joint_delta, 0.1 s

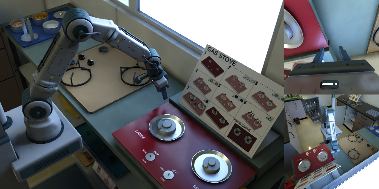R joints 21 28 2 106 2 31 -10, 583 -175 118, 27 -6 -96, 19 98 -1, 50. Torso joints 454. Base. Camera -189 -1023 1114, 46 60 -66, 79 -61 0

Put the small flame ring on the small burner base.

R449495510520492471526501
